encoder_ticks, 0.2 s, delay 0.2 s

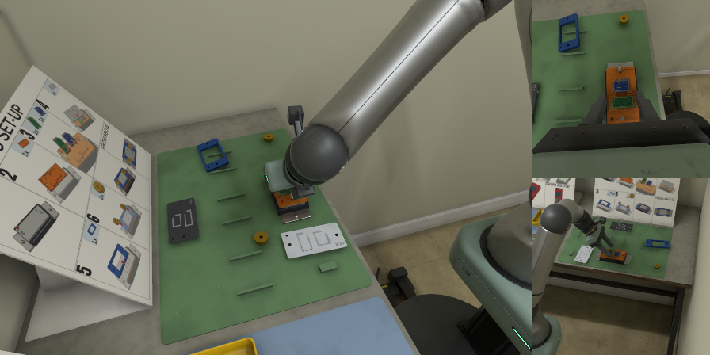R joints 58 24 56 118 -68 66 -55, 457 -223 51, 1 -62 -78, -100 -1 -1, 50. Torso joints 402. Camera 596 238 498, -15 -73 -67, -97 26 -6
2712,2321,2683,3395,1276,2799,1420,50,402

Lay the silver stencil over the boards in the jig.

2894,2220,2826,3446,1389,2633,1144,60,403
